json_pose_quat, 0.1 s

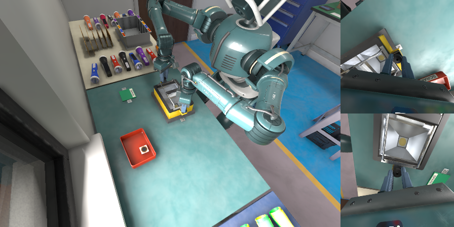R 376 -109 95, 0 0 -100, 90 44 0, 21. L 376 118 95, 0 -1 -100, 66 75 -1, 23. Base. Camera 677 506 690, -30 -52 -80, -90 44 5
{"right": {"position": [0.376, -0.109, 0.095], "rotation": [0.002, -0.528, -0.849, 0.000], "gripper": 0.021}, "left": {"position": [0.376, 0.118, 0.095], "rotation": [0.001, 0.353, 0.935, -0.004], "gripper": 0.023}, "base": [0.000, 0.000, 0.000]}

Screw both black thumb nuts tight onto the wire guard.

{"right": {"position": [0.376, -0.110, 0.095], "rotation": [-0.004, -0.709, -0.705, 0.001], "gripper": 0.000}, "left": {"position": [0.376, 0.119, 0.094], "rotation": [0.002, 0.558, 0.830, 0.001], "gripper": 0.000}}
